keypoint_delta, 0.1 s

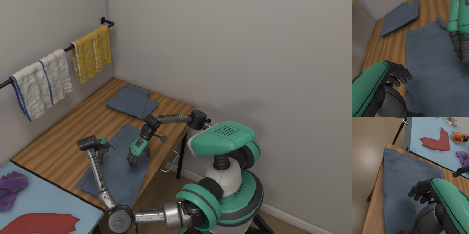R -81 1027 778, 10 99 4, -71 10 -70, 70, tips 15 4 124, 21 89 126, 4 89 125, -13 89 122, -27 88 109. L -263 997 771, 2 100 -5, -4 -5 -100, 70, tips 15 -5 124, 21 -89 126, 4 -89 125, -13 -90 121, -27 -90 109. Base. Camera 1952, 6 67 74, 100 -9 0

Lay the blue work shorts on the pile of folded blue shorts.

R492496500486504509499498485t500501500i500500500m500500500r500500500l499504499 L493505524483502501511500507t500500500i500500500m500500500r500500500l500498500
